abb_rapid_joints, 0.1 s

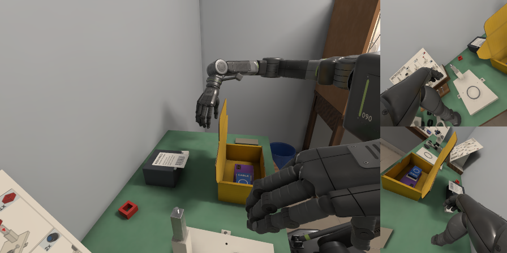R joints 89 59 -78 90 109 -66 -39, 521 -253 131, 0 1 -100, 41 91 0, 82, tips 15 -2 125, 21 95 125, 4 95 125, -13 96 122, -28 96 106. L joints 81 87 -48 129 83 -70 30, 415 318 256, 17 -4 -98, -95 24 -17, 96, tips 15 12 123, 21 -106 124, 4 -106 125, -13 -107 122, -28 -104 102. Torso joints 235. Base. Camera 526 481 471, 11 -89 -44, -99 -9 -7
T_ROB_R: MoveAbsJ [89.1,58.8,-78.3,90.1,109.2,-66.1,-38.6], vmax, fine, tool0;
T_ROB_R: g_MoveTo 82.3;
T_ROB_R: Set_thumb [15.4,-1.9,124.6];
T_ROB_R: Set_index [21.1,95.4,125.5];
T_ROB_R: Set_middle [3.8,95.4,125.4];
T_ROB_R: Set_ring [-12.8,95.8,121.8];
T_ROB_R: Set_little [-28.2,96.4,106.4];
T_ROB_L: MoveAbsJ [80.5,86.7,-48.3,128.6,83.4,-70.1,30.3], vmax, fine, tool0;
T_ROB_L: g_MoveTo 96.0;
T_ROB_L: Set_thumb [15.1,12.0,123.1];
T_ROB_L: Set_index [21.1,-105.7,124.2];
T_ROB_L: Set_middle [4.0,-106.2,125.3];
T_ROB_L: Set_ring [-12.5,-106.9,121.5];
T_ROB_L: Set_little [-28.1,-104.4,102.2];
Set_torso [235.0];
Set_base [0.0,0.0,0.0];

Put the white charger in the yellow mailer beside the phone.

T_ROB_R: MoveAbsJ [86.9,46.3,-77.3,73.2,111.4,-70.5,-53.5], vmax, fine, tool0;
T_ROB_R: Set_thumb [15.4,-1.8,124.6];
T_ROB_R: Set_index [21.1,95.1,125.4];
T_ROB_R: Set_middle [3.9,95.2,125.4];
T_ROB_R: Set_ring [-12.7,95.9,121.8];
T_ROB_R: Set_little [-28.1,96.7,106.7];
T_ROB_L: MoveAbsJ [80.5,86.7,-48.3,128.6,83.5,-70.0,30.3], vmax, fine, tool0;
Set_base [-0.1,-0.1,0.0];
